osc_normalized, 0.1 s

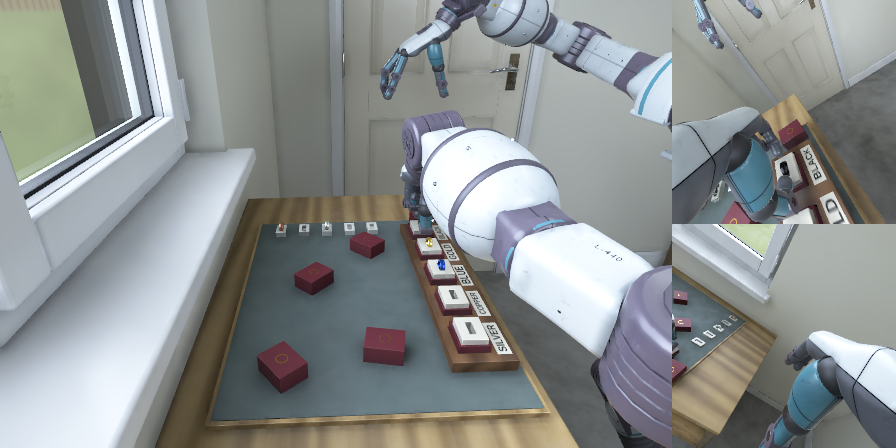R 589 -512 264, 0 0 -100, 100 0 0, 119, tips 21 -14 152, 30 130 154, 6 130 155. L 639 -187 52, 0 -6 -100, -2 100 -6, 20, tips 24 -29 133, 25 -84 136, 9 -54 82. Base. Camera 843 619 452, -4 -90 -44, -100 5 -1

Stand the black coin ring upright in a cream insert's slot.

[0.000, 0.000, 0.000, 0.000, 0.000, 0.000, -1.00, 0.000, 0.000, 0.000, 0.000, 0.000, 0.000, 0.000, 0.000, 0.000, 0.051, -0.015, 0.031, 0.001, 0.001, 0.007, 0.59, 0.000, -0.014, -0.002, 0.003, 0.011, -0.003, 0.000, 0.000, 0.017, 0.000, 0.000, 0.000]
